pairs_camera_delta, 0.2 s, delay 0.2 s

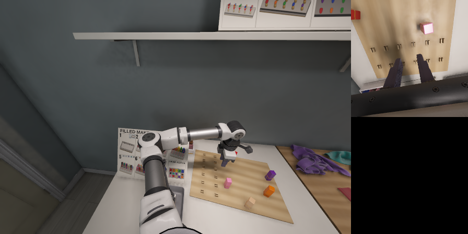R 256 239 632, 0 82 57, -15 57 -81, 30. Base. Camera 712, 0 -82 -57

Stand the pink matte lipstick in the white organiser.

position x=+30 y=+58 z=-32 rotation rx=+0.0 ry=+0.4 rz=+0.3 | base forward=+0 left=+0 turn_left=+0.0
